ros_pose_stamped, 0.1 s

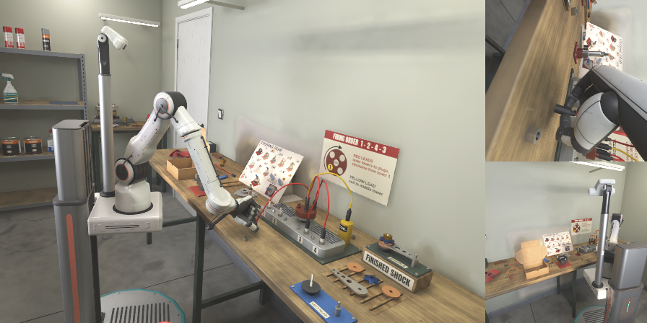R 598 -172 27, 76 -11 -63, 17 98 3, 1, tips 24 49 154, 26 81 156, 9 62 93, -14 58 83, -31 58 75. Base. Camera 169 -1362 681, 26 93 -27, 97 -25 8
pose: {position: {x: 0.5982, y: -0.1717, z: 0.0269}, orientation: {x: 0.086, y: 0.900, z: -0.022, w: 0.427}}
gripper: {position: 0.0011}
thumb: {thumb_x: 0.0238, thumb_y: 0.0490, thumb_z: 0.1536}
index: {index_x: 0.0257, index_y: 0.0812, index_z: 0.1561}
middle: {middle_x: 0.0094, middle_y: 0.0615, middle_z: 0.0926}
ring: {ring_x: -0.0141, ring_y: 0.0577, ring_z: 0.0828}
little: {little_x: -0.0306, little_y: 0.0582, little_z: 0.0748}
base: {forward: 0.0000, left: 0.0000, turn_left: 0.000}

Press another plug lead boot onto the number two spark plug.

pose: {position: {x: 0.6039, y: -0.1687, z: 0.0447}, orientation: {x: 0.087, y: 0.899, z: -0.024, w: 0.429}}
gripper: {position: 0.0004}
thumb: {thumb_x: 0.0262, thumb_y: 0.0653, thumb_z: 0.1458}
index: {index_x: 0.0286, index_y: 0.0652, index_z: 0.1469}
middle: {middle_x: 0.0094, middle_y: 0.0627, middle_z: 0.0899}
ring: {ring_x: -0.0143, ring_y: 0.0584, ring_z: 0.0816}
little: {little_x: -0.0304, little_y: 0.0590, little_z: 0.0726}
